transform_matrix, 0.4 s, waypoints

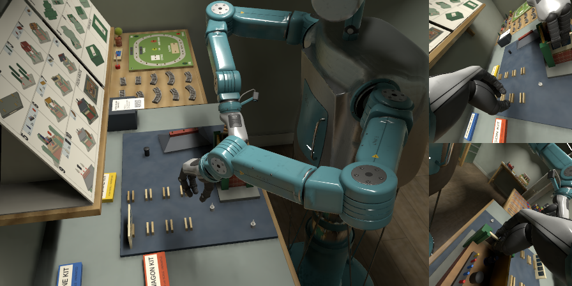R 352 41 125, 1 9 -100, 1 100 9, 3, tips 15 36 124, 21 54 126, 4 55 126. L 487 211 166, 3 -4 -100, -59 80 -5, 16, tips 15 -32 124, 21 -62 125, 4 -64 125. Base. Camera 562 1007 915, -12 -80 -60, -99 15 -1
right matrix: -1.000 0.006 0.006 0.352 0.006 0.996 0.090 0.041 -0.006 0.090 -0.996 0.125; gripper: 0.003; thumb: 0.015 0.036 0.124; index: 0.021 0.054 0.126; middle: 0.004 0.055 0.126
left matrix: -0.803 -0.595 0.033 0.487 -0.596 0.802 -0.038 0.211 -0.004 -0.050 -0.999 0.166; gripper: 0.016; thumb: 0.015 -0.032 0.124; index: 0.021 -0.062 0.125; middle: 0.004 -0.064 0.125
base: 0.000 0.000 0.000

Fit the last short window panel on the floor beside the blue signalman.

right matrix: -1.000 0.014 0.007 0.353 0.014 0.996 0.090 0.037 -0.005 0.090 -0.996 0.157; gripper: 0.014; thumb: 0.015 0.030 0.124; index: 0.021 0.063 0.126; middle: 0.004 0.062 0.125
left matrix: -0.601 -0.797 0.051 0.543 -0.799 0.600 -0.036 0.195 -0.002 -0.063 -0.998 0.151; gripper: 0.021; thumb: 0.015 -0.029 0.125; index: 0.021 -0.065 0.126; middle: 0.004 -0.064 0.126
